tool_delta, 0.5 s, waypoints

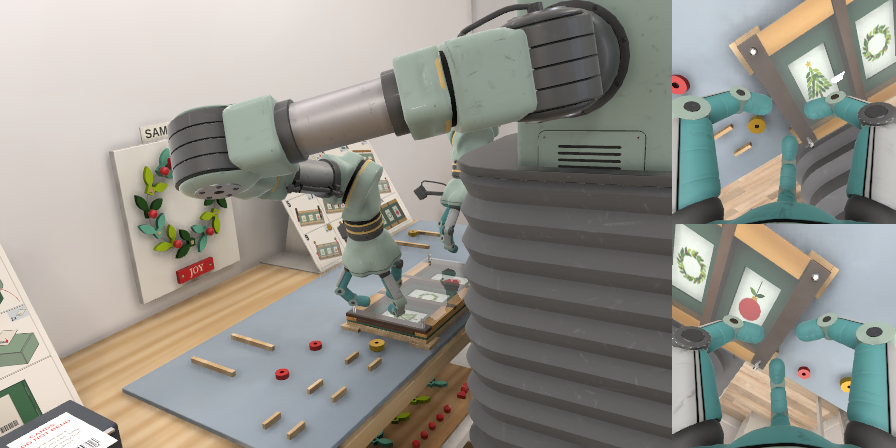R 217 425 1166, -15 98 -16, 58 22 79, 40, tips 0 -31 133, 26 7 130, -26 6 130. L 39 428 928, 12 97 20, 57 -23 79, 43, tips 0 31 133, 28 -5 130, -27 -8 131. Base. Camera 492, -3 28 96, 100 9 0

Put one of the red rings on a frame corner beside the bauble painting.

R500498486500500500506t500500500i501508503m499509503 L500504484500500500503t500500500i498490502m500493502 B500500500
